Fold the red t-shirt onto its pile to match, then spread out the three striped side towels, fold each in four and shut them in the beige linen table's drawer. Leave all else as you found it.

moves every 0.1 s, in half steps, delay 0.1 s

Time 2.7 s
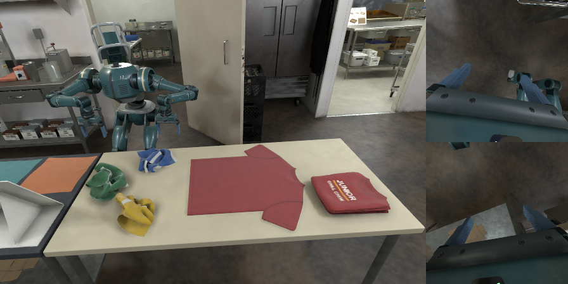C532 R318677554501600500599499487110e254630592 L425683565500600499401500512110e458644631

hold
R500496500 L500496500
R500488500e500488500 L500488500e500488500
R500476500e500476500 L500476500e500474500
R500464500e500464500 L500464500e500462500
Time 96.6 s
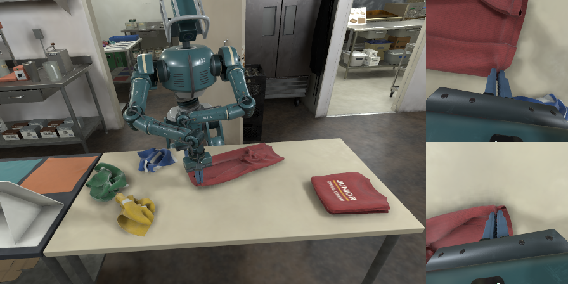C532 R479671445500600500407500464004e412611479 L466670478506598484407500463005e535616507

R522444509 L523442507e523470493
R526444510 L524444510
R527446513 L528446511
R527446513 L529448513
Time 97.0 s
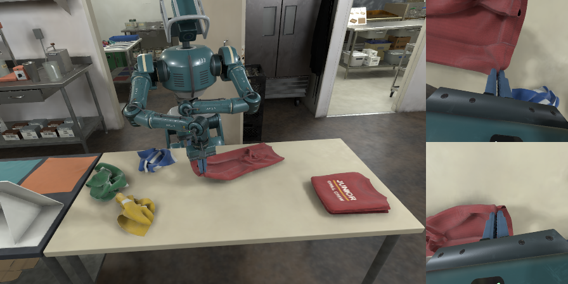C532 R484659447500600500407500464004e416606478 L472658480507598484407500464005e541611506

R527448513 L531448514e534468500
R527450515 L533450515e539448497
R529454515 L536452518e537454501
R529456515 L536456518e536458505
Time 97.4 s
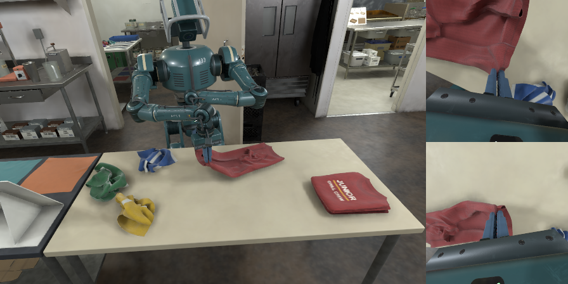C532 R490649450500600500407500464004e421601477 L478648483506598484407500463005e549602506

R525464514 L531464516e534452504
R517476512 L524476512
R509488505 L510488507
hold
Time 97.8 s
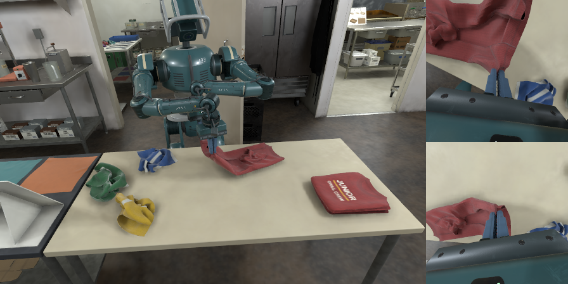C532 R494642452500600500407500464004e424598477 L484641487507598484407500463004e554595507

L498500499
hold
hold
hold
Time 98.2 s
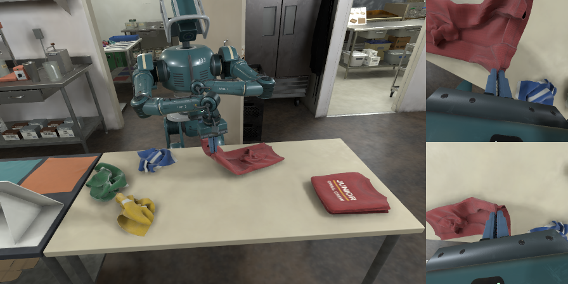C532 R494642452500600500407500464004e424598477 L484641487506598484407500463004e554595507

hold
hold
hold
hold
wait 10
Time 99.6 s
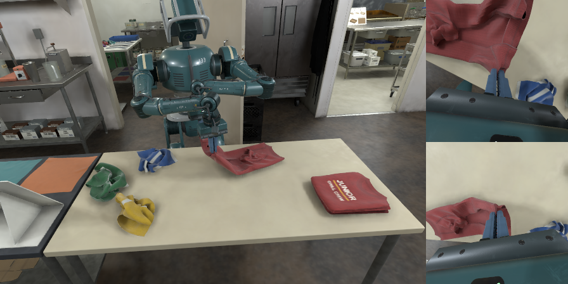C532 R494642452500600500407500464004e424598477 L484641487506598484407500463004e554596507

hold
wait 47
B500503501
B499507502
L502500501500498500500 B498513505
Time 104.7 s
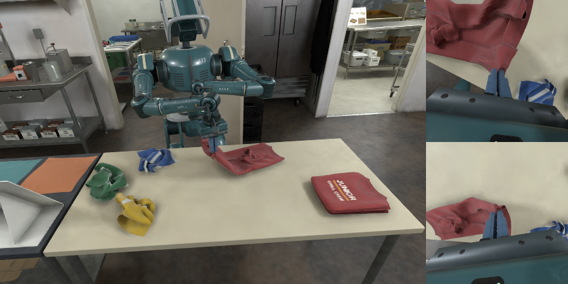C532 R496642453500600500407500463004e426598477 L485641487506598484407500463004e555596507

B497519507
L502500501500500500500 B497524509
B496528510
B496532511
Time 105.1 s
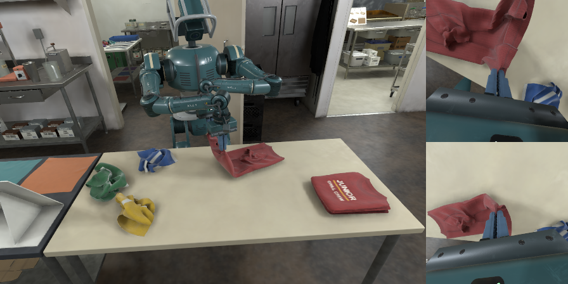C532 R508642457500600500408500461004e437598480 L497641491507598484408500460004e566596513

B495534512
B495536512
B495536513
B495535512
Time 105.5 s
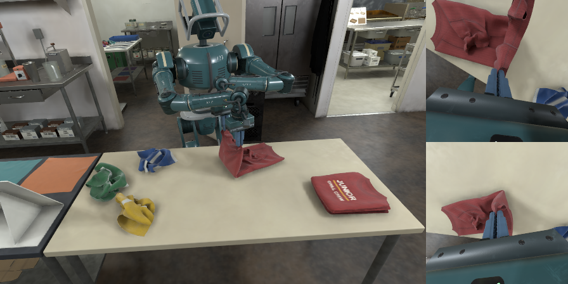C532 R529642465500600500410500457004e455598484 L516641499507598484410500457004e583596522

B495533512
B496531511
B497527510
B497523508
